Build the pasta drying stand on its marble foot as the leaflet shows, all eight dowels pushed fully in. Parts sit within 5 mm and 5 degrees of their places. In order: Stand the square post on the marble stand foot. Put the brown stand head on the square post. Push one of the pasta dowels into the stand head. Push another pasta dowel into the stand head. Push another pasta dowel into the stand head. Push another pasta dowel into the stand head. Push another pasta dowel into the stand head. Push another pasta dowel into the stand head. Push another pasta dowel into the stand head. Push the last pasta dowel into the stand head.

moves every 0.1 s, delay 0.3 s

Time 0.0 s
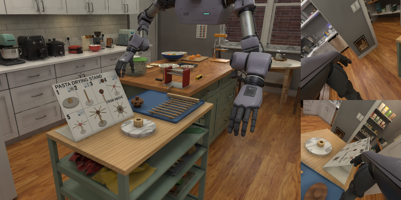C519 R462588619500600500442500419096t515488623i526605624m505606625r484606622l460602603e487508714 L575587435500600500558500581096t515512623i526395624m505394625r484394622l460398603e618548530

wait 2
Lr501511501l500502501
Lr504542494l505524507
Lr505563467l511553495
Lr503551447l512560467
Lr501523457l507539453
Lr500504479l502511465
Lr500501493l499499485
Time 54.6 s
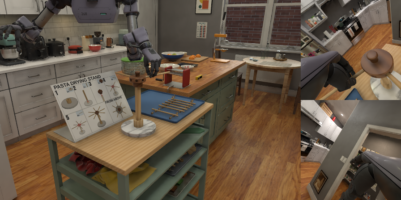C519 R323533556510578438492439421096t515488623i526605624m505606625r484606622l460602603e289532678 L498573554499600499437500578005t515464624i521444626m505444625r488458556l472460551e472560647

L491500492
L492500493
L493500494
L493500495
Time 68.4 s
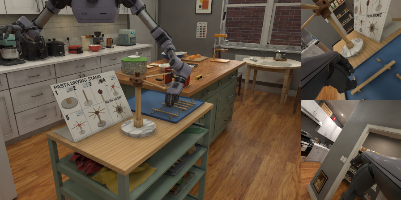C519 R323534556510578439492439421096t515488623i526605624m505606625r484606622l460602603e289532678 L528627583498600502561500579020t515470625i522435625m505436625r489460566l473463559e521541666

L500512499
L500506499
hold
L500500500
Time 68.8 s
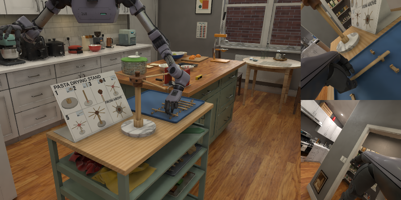C519 R323533556510578438492439421096t515488623i526605624m505606625r484606622l460602603e289532678 L528639585500600500560500580020t515470625i522435625m505436625r489460566l473463559e515546663

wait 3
Lt500495500i500503500m500504500
Lt500494500i500504500m500505500
Lt500494500i500504500m500505500
Lt500494500i500504500m500506500
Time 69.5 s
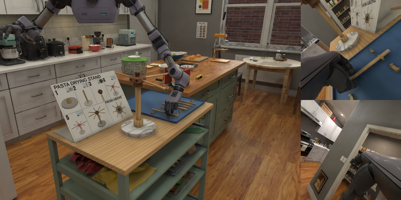C519 R323533556510578438492439421096t515488623i526605624m505606625r484606622l460602603e289532678 L528640585500600500560500580020t515470625i522435625m505436625r489460566l473463559e514547662

Lt500494500i500504500m500506500
Lt500499499i500504500m500501499
Li500505500m500500499
Lt501490497i500502499m500505498
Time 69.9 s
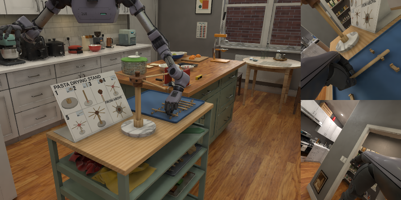C519 R323533556510578438492439421096t515488623i526605624m505606625r484606622l460602603e289532678 L528640585500600500560500580009t515464625i522440625m505441626r489460566l473463559e514547662

Lt502483495i500505498m500508497r500500497l500500498
Lt502478493i499507497m500510496
L500494500i499508497r500500497l500500497
L500483499m500511495r500500497
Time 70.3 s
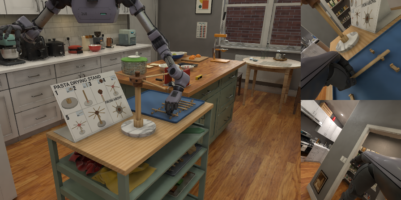C519 R323533556510578438492439421096t515488623i526605624m505606625r484606622l460602603e289532678 L528640585500600500560500580007t515464625i521442626m505442625r489460566l473463559e514547662

L497472501500501500500i499509496l500500498
L490465503501502500500t502482493r500500497l500500498
L476463505502503499500
L461465507503503498500i499509497r500499497l500499498
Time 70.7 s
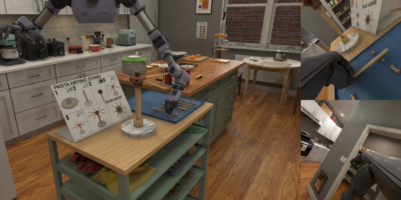C519 R323533556510578438492439421096t515488623i526605624m505606625r484606622l460602603e289532678 L528636584500600500560500580004t515461625i521441626m505443626r489460562l473462556e516545664

L451465508504503498500
L450462505504502498500
L453457500504500499500r500499498l500499498
L458453496504498500500
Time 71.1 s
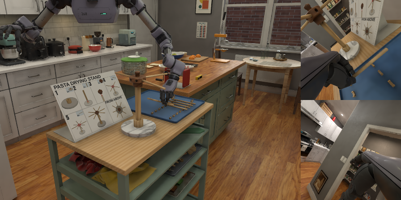C519 R323533556510578438492439421096t515488623i526605624m505606625r484606622l460602603e289532678 L519621587503600503563496578004t515461625i521442625m505443626r489460559l473462554e521541676

L466451490504496501500
L471449485505494502500
L475446480505493502500r500499500l500499499
L478446476504491502500
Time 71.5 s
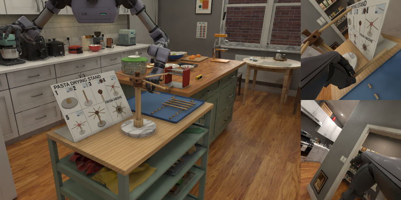C519 R323533556510578438492439421096t515488623i526605624m505606625r484606622l460602603e289532678 L499602587505600509563490577004t515461625i521442625m505443626r488458556l472461552e517543681

L480447471503488502500
L481452466502485503500
L481455461500482504500
L482460457499479504500
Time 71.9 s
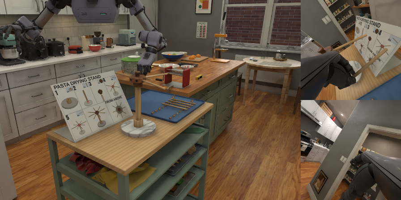C519 R323533556510578438492439421096t515488623i526605624m505606625r484606622l460602603e290532678 L487579579501599515554487583004t515461625i521442625m505443626r488457556l472460551e512548669

L481466452500476504500
L479473448501474504500
L477482446505473503500
L475491443510472501500
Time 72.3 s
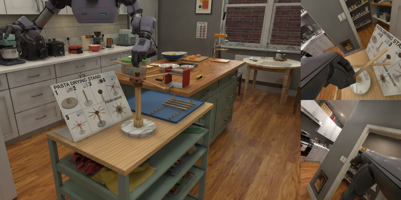C519 R323533556510578438492439421096t515488623i526605624m505606625r484606622l460602603e290533678 L479560563492599514531489595004t515461625i521442625m505443626r488457556l472460551e493555646

L474504445514472499500
L474520448517470497500
L480534459517471496500
L488545473515475495500
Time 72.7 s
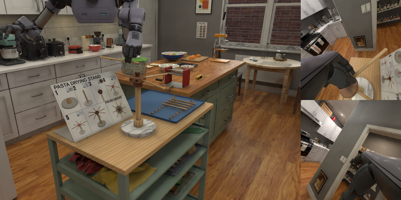C519 R323533556509578438492439421096t515488623i526605624m505606625r484606622l460602603e290533678 L469551540480597516491482598004t515461625i521442625m505443626r488457556l472460551e464549619

L497545487510482496500
L502533497504491497500
L504522501501496498500
L503512502
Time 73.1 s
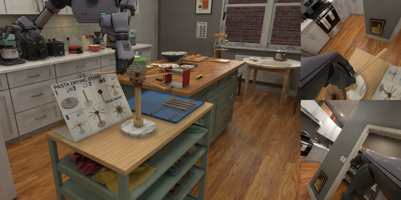C519 R323533556510578438492439421096t515488623i526605624m505606625r484606622l460602603e290532678 L461563523474591531452460578004t515461625i521442625m505443626r488457556l472460551e452536604

L502506501500500500500
hold
hold
hold
